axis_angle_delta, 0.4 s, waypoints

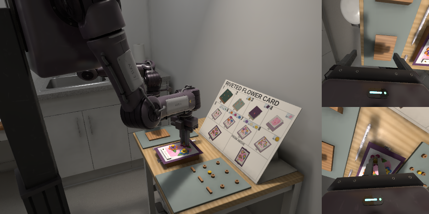R 455 -96 51, 0 0 -100, 20 -98 0, 13. L 457 125 87, 0 0 -100, -31 -95 0, 110. Base. Camera -127 -729 567, 55 75 -37, 79 -61 -6

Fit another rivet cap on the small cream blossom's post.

right position: 0.0 0.0 -0.3; gripper: 2.8
left position: 0.0 0.0 0.0; rotation: 0.49 -0.87 0.08 0.1
